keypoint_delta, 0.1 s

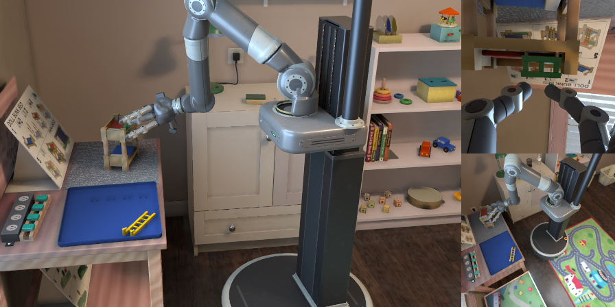R -364 734 1890, -95 29 10, -10 0 -99, 18, tips 0 -22 176, 30 124 157, 0 20 178, -30 125 157. Base. Camera 933, 0 42 91, 100 -1 0

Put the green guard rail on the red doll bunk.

R484488496507518500506518500t500499500i500500500m500500500r500500500 B500500500
